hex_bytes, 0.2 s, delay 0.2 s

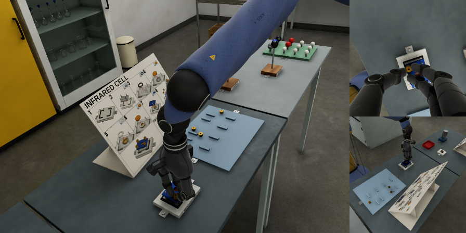R -52 628 529, -5 100 3, -54 -5 84, 4, tips 0 -14 177, 15 17 178, -15 8 177. Camera 684, -6 57 82, 100 10 0

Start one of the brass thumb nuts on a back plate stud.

8027F07FD7F981993AFFF800800800800800800800800800
